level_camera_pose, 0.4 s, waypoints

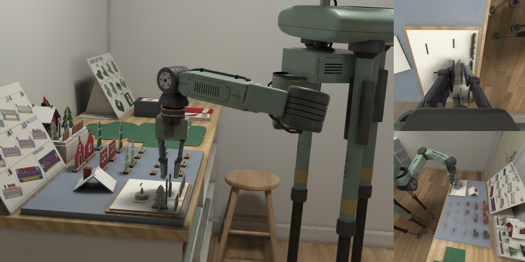R -51 430 1407, -1 100 2, 100 1 -9, 20. Base. Camera 516, 1 22 98, 100 -5 0
R487608602499600502600501491020 B500500500

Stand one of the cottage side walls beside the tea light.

R476596613500600501600500491020
